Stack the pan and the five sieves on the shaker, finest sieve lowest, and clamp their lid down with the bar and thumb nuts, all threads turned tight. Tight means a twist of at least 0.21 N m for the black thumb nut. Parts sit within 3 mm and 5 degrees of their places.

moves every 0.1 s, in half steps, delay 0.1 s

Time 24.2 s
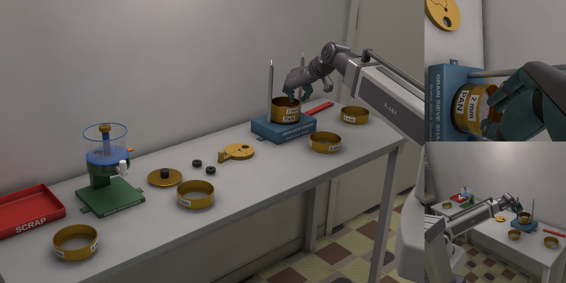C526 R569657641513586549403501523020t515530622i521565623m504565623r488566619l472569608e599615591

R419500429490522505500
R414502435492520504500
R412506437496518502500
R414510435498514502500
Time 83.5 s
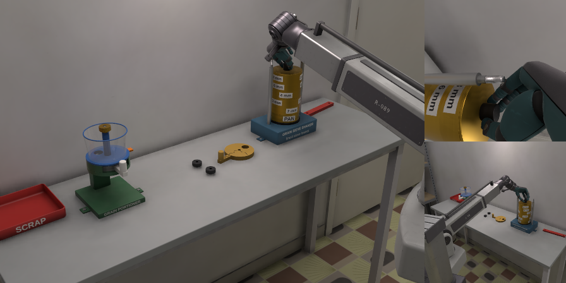C526 R562634658552579532450498587019t515531622i521566623m504565622r488561619l473562608e566598600

R500500500t502514495i499489497m500496498
Rt501505499i500496500m500499500
Rt500499500i500501500m500501500
Rr500501500l500501500
Rt500499500r500502500l500502500
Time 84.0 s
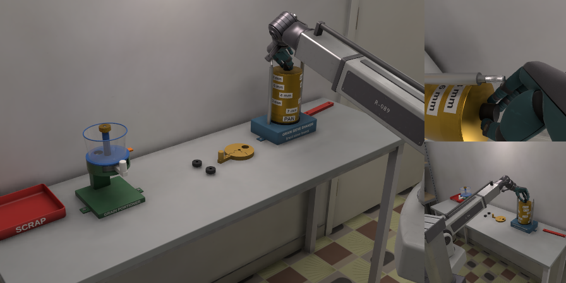C526 R562634658552579532450498587021t515530622i521567623m504566623r488561619l473562608e566598600

Ri500501500m500501500r500502500l500502500
Rt500497500i500503500m500503500r500504500l500504500
Rt500492499i500508499m500507500r500509500l500509500
Rt500491500i500508500m500508500r500510500l500512500
Ri500504499m500505500r500509500
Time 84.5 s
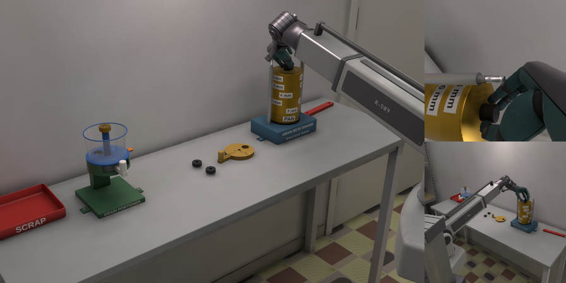C526 R562634658552579532450498587029t515526622i521571624m504570623r488566619l473568608e566598600

hold
Rt500499500r500503500
hold
hold
hold
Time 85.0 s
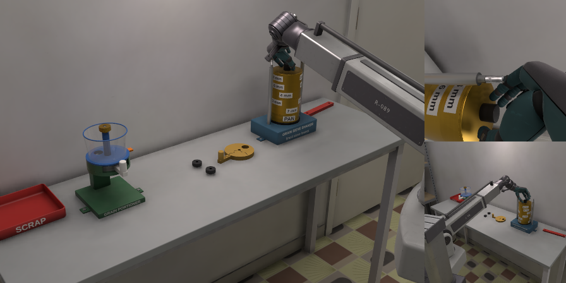C526 R562634658552579532450498587040t515520622i521575623m504575623r488576619l473577607e566598600

hold
R498472502
R498446502
R500442500
R500454500
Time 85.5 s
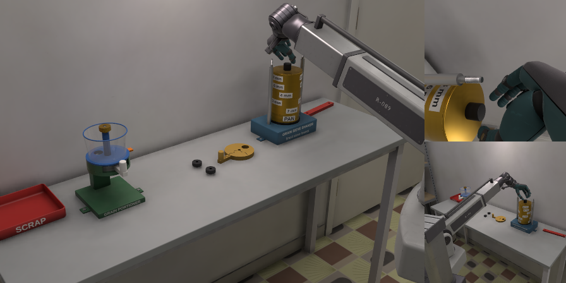C526 R562626659552579532450498586040t515520622i521575623m504575623r488576619l473577607e566593601

R500474500
hold
hold
R498500502
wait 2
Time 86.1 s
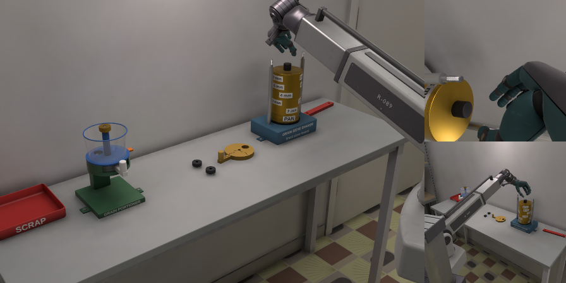C526 R562622659552579532450498587040t515520622i521575623m504575623r488576619l473577607e566588601

Rt500499500i499502500
Rt500493501i499509500m500492497r500495499l500499500
Rt500483502i497519499m501479489r500480493l502488500
Rt500476501i495524497m502467473r502464476l506469491
Rt501479500i496519496m502474472r503465466l508462475
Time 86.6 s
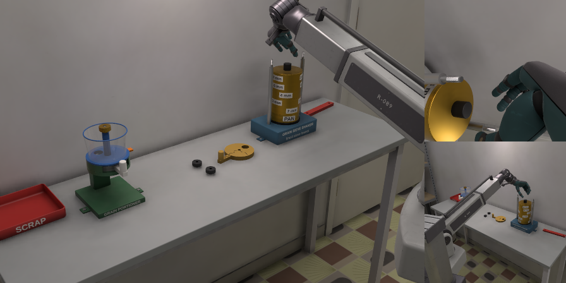C526 R562622659552579532450498587051t515509624i519589623m504560616r488562615l474569608e566588601

Rt500486498m501485481r503478472l506472468
Rm501494489l504487476
Rt500497499m500497493r501498495l502496486
Rr500499497
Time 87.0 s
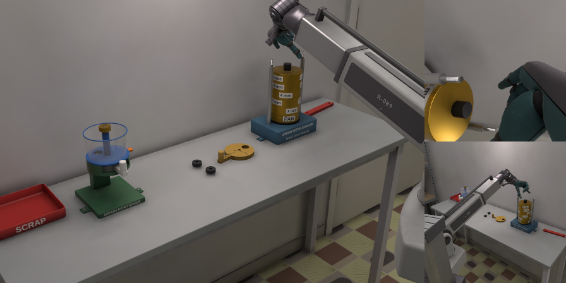C526 R562622659552579532450498587064t515491622i516603619m506538590r491533584l480534576e566588601

R510494507500498500500t500503500i499497501m500499498r500499495l501499496
R529482522498496500500t500507500i499494502
R550480539498492502500t500510500i499491502
R567490554496488504500t500511500i500490503
